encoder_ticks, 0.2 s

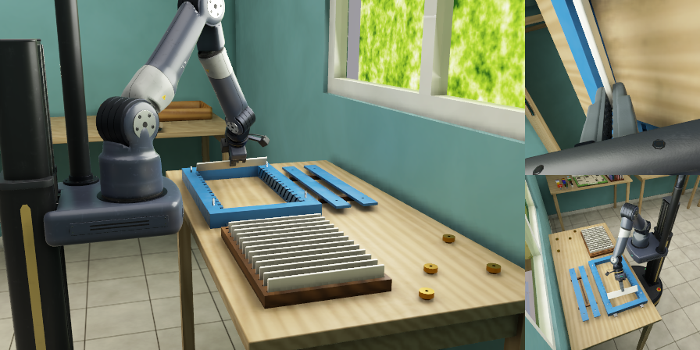R joints -36 48 101 93 33 -47, 395 391 55, 5 71 -71, 0 -71 -71, 5. Torso joints 523. Base. Camera 5 -1312 448, 27 93 -24, 96 -28 0
1643,2599,3196,3106,2426,1513,5,523,0,0,2048

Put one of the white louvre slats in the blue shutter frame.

1643,2599,3198,3110,2426,1509,0,524,0,0,2048
